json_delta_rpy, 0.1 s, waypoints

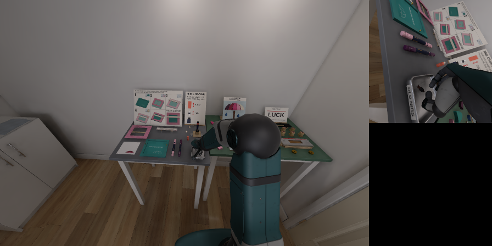R 571 58 15, 12 -24 -96, 90 43 0, 4, tips 18 33 106, 18 61 108, 7 43 74. Camera 28 170 666, 80 -3 -60, -4 -100 0

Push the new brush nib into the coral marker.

{"arm": {"position": {"x": 28.5, "y": -0.8, "z": 33.3}, "rotation": {"roll": 2.5, "pitch": 1.2, "yaw": -4.3}, "grip": 0.07, "thumb": {"thumb_x": 0.0, "thumb_y": -3.0, "thumb_z": 1.0}, "index": {"index_x": -1.0, "index_y": 3.0, "index_z": 0.0}, "middle": {"middle_x": 0.0, "middle_y": 0.1, "middle_z": 0.2}}}
